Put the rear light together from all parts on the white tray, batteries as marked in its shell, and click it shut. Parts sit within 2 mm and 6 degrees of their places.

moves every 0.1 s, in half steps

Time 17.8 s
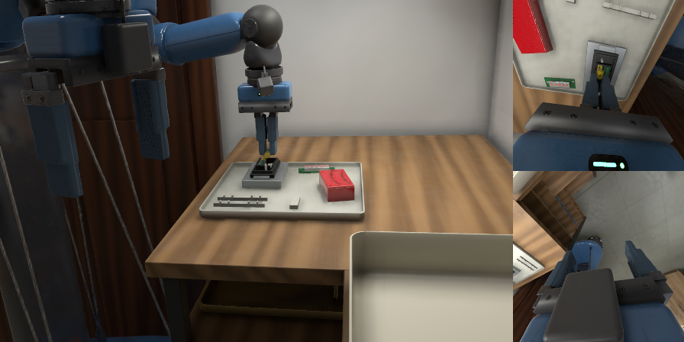C518 R466533352500600500449500414094e411499404 L502568478500600500402500518009e437511525

L501514499
L500516500
L500518500
L499518501
L499516501
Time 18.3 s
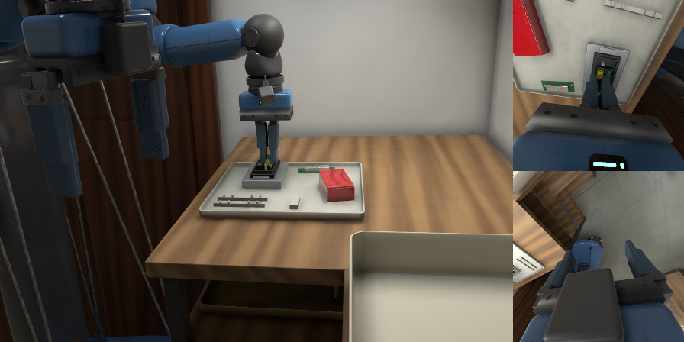C518 R466533352500600500449500414094e411499404 L502572478500600500402500518009e437511525

L499518501
L499518501
L499518501
hold
hold
L499508501500500500510
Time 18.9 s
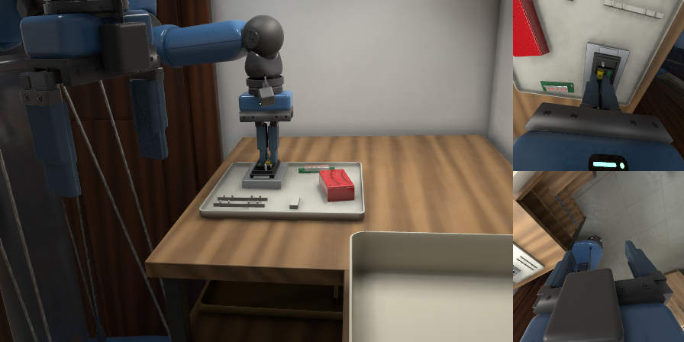C518 R466533352500600500449500414094e411499404 L502572478500600500402500518009e437511525

L499500501500500500506
L499498501
hold
hold
hold
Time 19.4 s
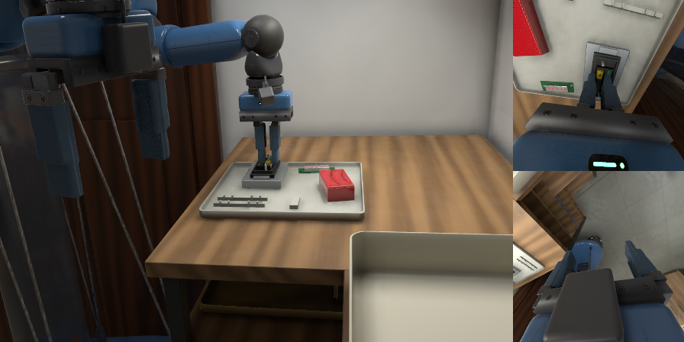C518 R467533352500600500449500414094e411499404 L502572478500600500402500518015e437511525

hold
hold
hold
L500494500
L500488500
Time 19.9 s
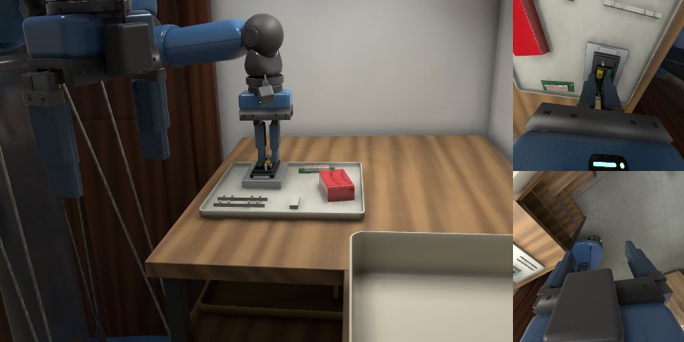C518 R467533352500600500449500414094e411499404 L502571478500600500402500519015e437511525

L497486500
L496488501500500500485
L493496501
L493502501
L494504503
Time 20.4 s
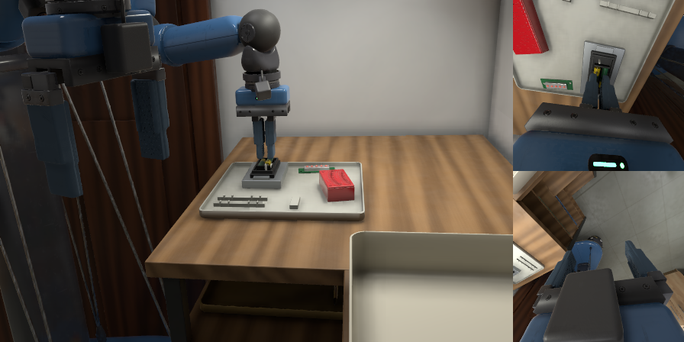C518 R466533352500600500449500414094e411499404 L500570478500600500402500519010e436511526

L497508503
L499512501
L500516500
L499522501
L499524501
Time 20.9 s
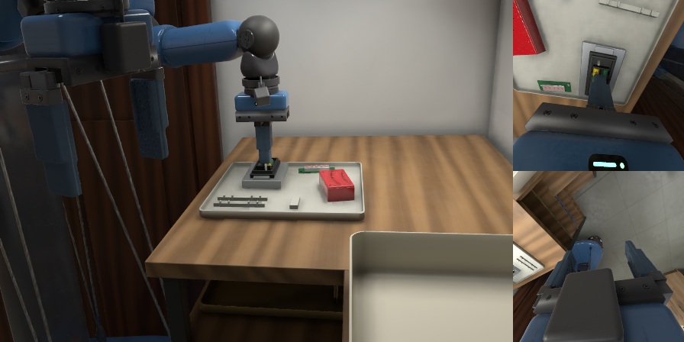C518 R466533352500600500449500414094e411499404 L500572479501600500402501518000e436511526

L499524501
L499528501
hold
hold
L499514501
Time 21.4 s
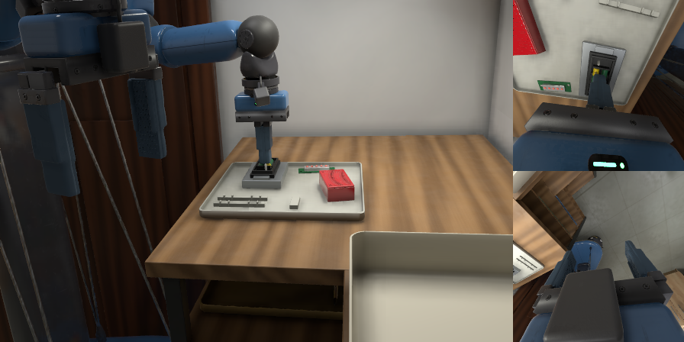C518 R466533352500600500449500414094e411499404 L500572479501600500402501518000e436511526

L499500501501500501532
L499490501
L499480501
L499478501499502499500
L501486501500506500500
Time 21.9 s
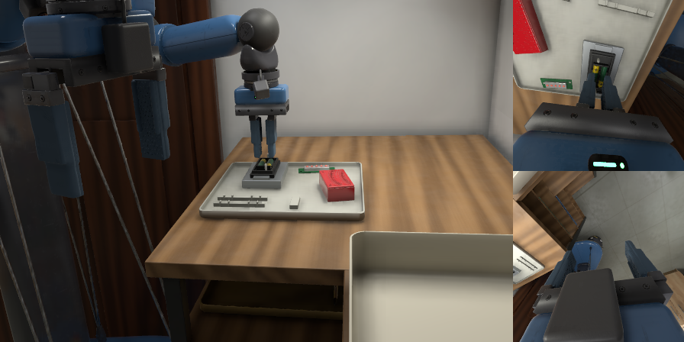C518 R466533352500600500449500414094e411499404 L500569479500600500402500520023e435511526

L514494504500520500500
L526498509500538500500
L538500512500558500500
L546500515500572500500
L550500517500580500500
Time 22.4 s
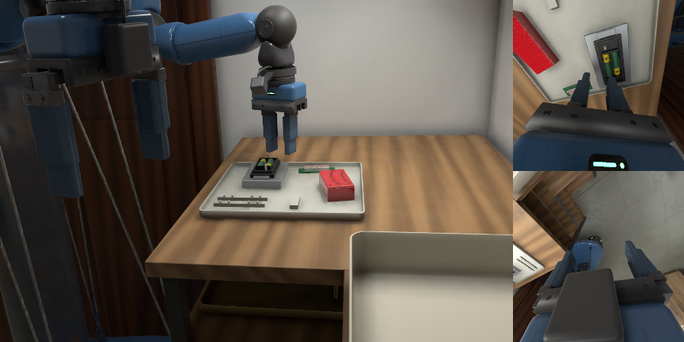C518 R467533352500600500449500414094e411499404 L509568482500600500423500564032e440511523

L549500518500584500500
L550498517500584500500
L550498517500582500500
L547502517500576500500
L540504515500566500500
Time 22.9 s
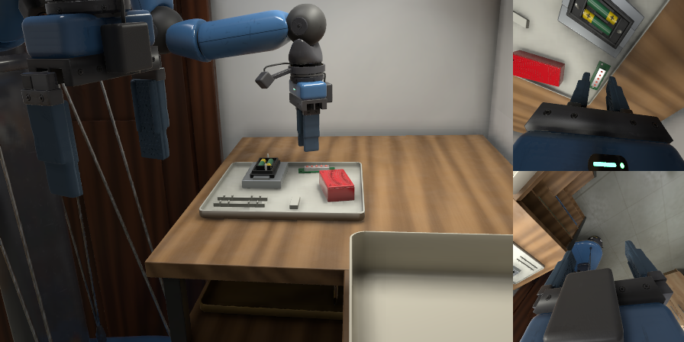C518 R466533352500600500449500414094e411499404 L523569486500600500488500599032e449509520

L528508510500546500500
L515512505501528499500
L505508503501514499500
hold
hold
hold
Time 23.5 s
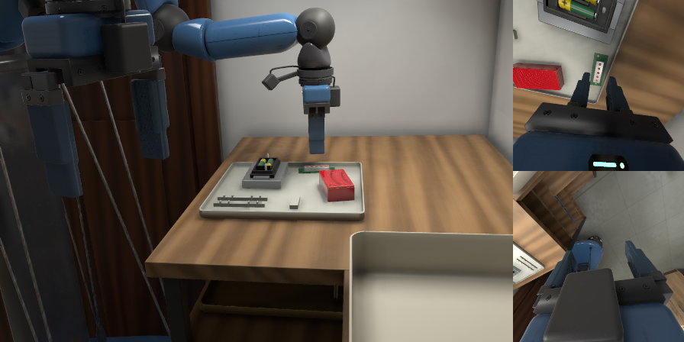C518 R466533352500600500449500414094e411499404 L526571487500600501507499600032e453509519

L500500500
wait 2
L500500500499490499528
L500500500499478499500
L499500499500458500500
L499498499500438500500
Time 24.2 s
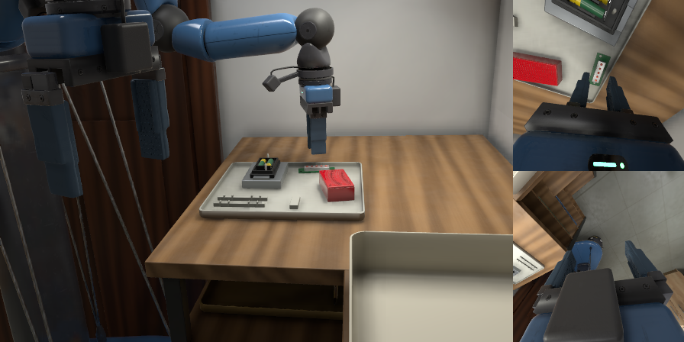C518 R466533352500600500449500414094e411499404 L526571487500600500489500599040e453509519

L500498497500424500500
L500500497500414500500
L499500499500410500500
L499500499500410500500
L499504499500412500500
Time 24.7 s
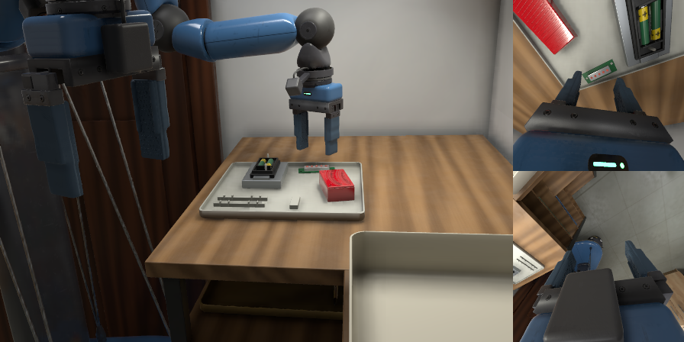C518 R466533352500600500449500414094e411499404 L526571487500600500421500561060e453509519

L500510497500416500500
L500520497500430500500
L500530500499450499500
L500532500499472499500
L500530500500488500500
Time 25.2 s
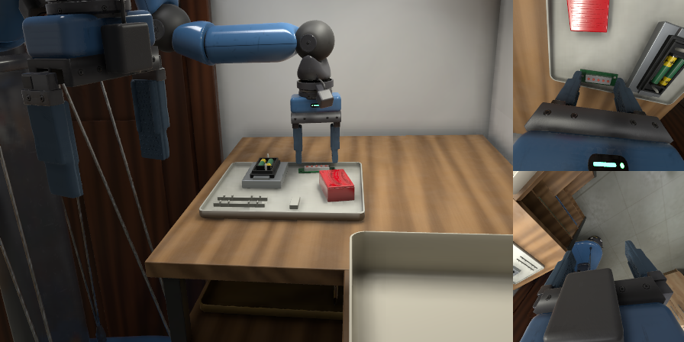C518 R466533352500600500449500414094e411499404 L526577486500600500400500509060e453509519

L500522500500496500500
L500514500500498500485
L500506500
hold
hold
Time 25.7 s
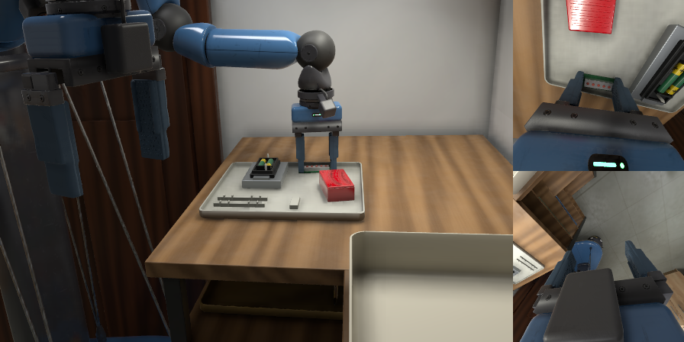C518 R466533352500600500449500414094e411499404 L526580486500600500400500507050e454508518

hold
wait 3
L500494500
L500488500
L499488499
L499490496
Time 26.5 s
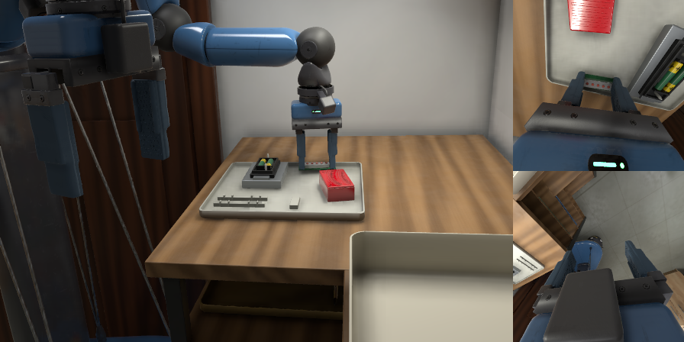C518 R466533352500600500449500414094e411499404 L526579486500600500400500507049e454508518

L499494490
L499498484
L499504487
L499508493
L499508499
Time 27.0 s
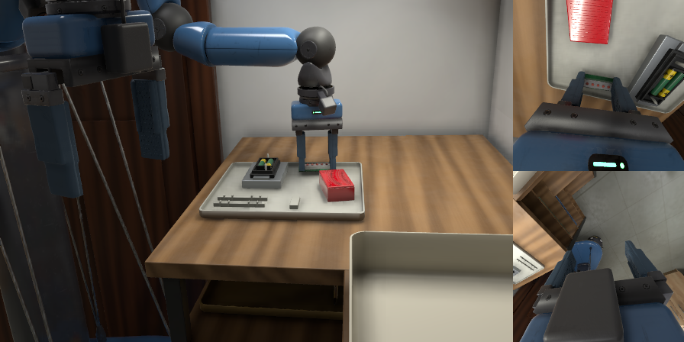C518 R466533352500600500449500414094e411499404 L526579483500600500400500507049e454508517

L500508500
L499508501
L500504500500500500511
L500502500
L500500500
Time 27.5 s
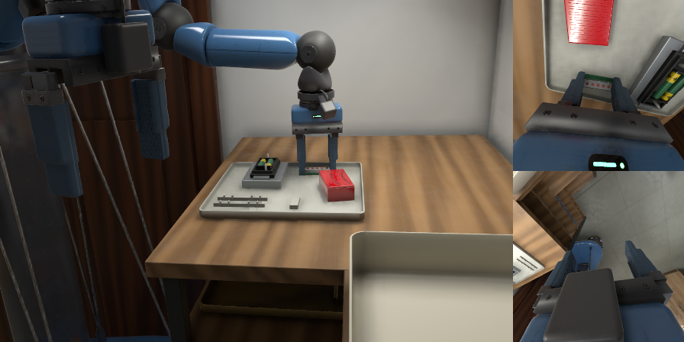C518 R466533352500600500449500414094e411499404 L526581483500600500400500507053e455508517

hold
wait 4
L499498501
hold
hold
hold
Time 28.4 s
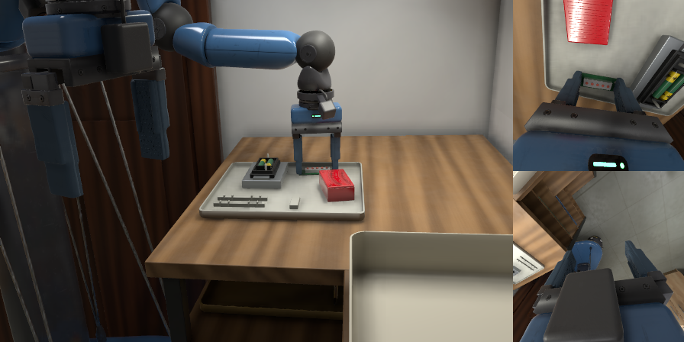C518 R466533352500600500449500414094e411499404 L525580483500600500400500507060e454508517

L500488500
L500476500500502500472
L499462501500512500500
L499454501500524500500
L501466501500546500500
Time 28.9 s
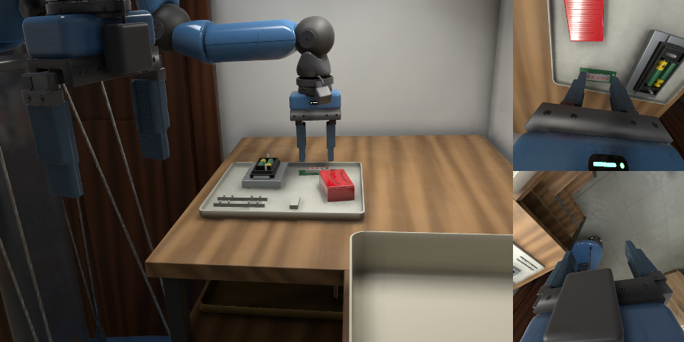C518 R466533352500600500449500414094e411499404 L525573483500600500401500516037e453508518

L501482501500568500500
L501492501500586500500
L500498503500598500500
L500500503500602500500
L499500501500602500500
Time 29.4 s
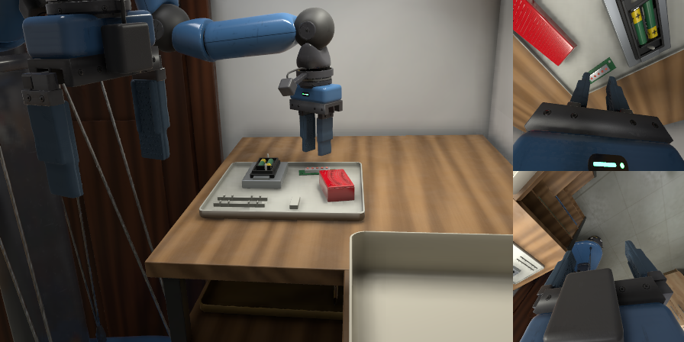C518 R467533352500600500449500414094e411499404 L526570484500600500445500583032e453509518

L499500501500592500500
L500500503500578500500
L501500501500556500500
L500500500500534500500
L500500500500516500500
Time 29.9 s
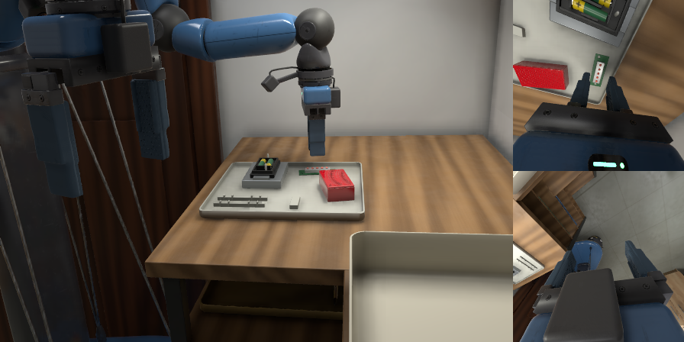C518 R466533352500600500449500414094e411499404 L526571484500600500505500600032e453509518

hold
hold
hold
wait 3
L500504500
L500510500
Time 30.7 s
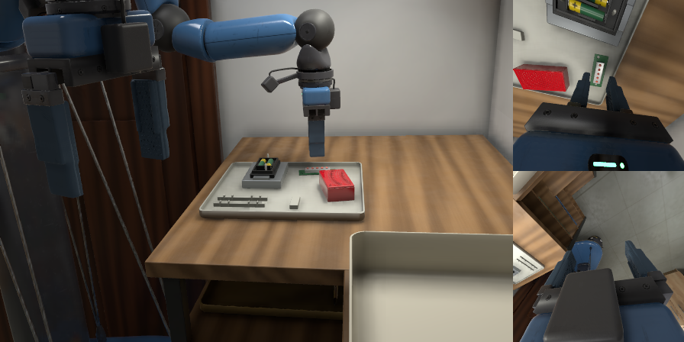C518 R466533352500600500449500414094e411499404 L526571484500600500507500600032e453509518

L499520499
L500528497
L501532499
L501530499500500500478
L500522500
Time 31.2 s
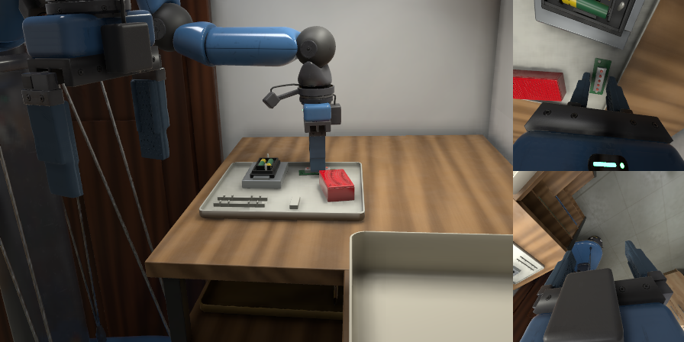C518 R466533352500600500449500414094e411499404 L526579484500600500507500600032e454508518

L500512500
L499506501
hold
hold
hold
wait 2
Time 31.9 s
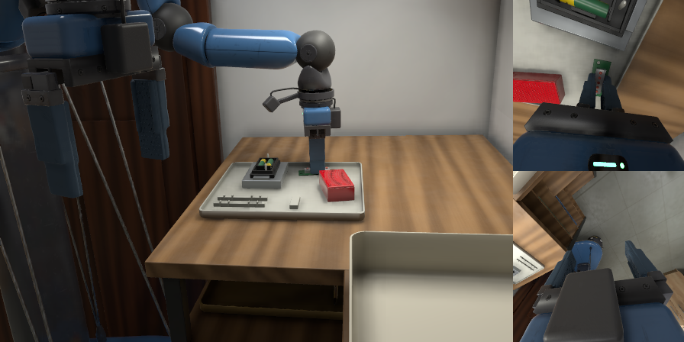C518 R466533352500600500449500414094e411499404 L526580484500600500507500600015e454508518

L500488500
L500474500
L499456499501498501500
L496444498501494501500
L487450498500480500500
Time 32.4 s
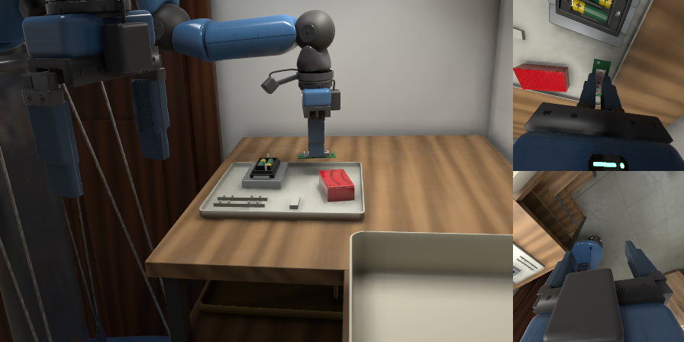C518 R467533352500600500449500414094e411499404 L525570484500600500503500600015e453508518

L476466494500462500500
L464484492500442500500
L455496492500428500500
L451500490500420500500
L450500489500416500500
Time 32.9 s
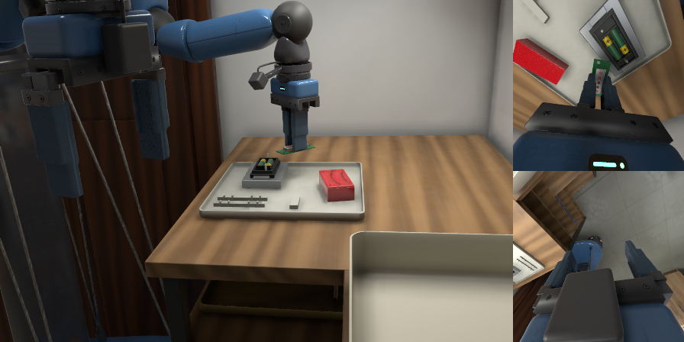C518 R466533352500600500449500414094e411499404 L514567481500600500444500583015e445510521

L447500489500416500500
L448500490500418500500
L454500490499424501500
L462500491499434501500
L473500494500454500500
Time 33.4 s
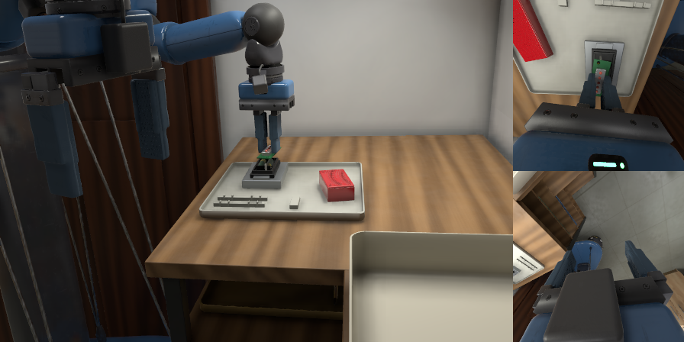C518 R466533352500600500449500414094e411499404 L502567479500600500404500527015e437511525

L483498496500472500500
L492500500500486500500
hold
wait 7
L500500500
L500502500
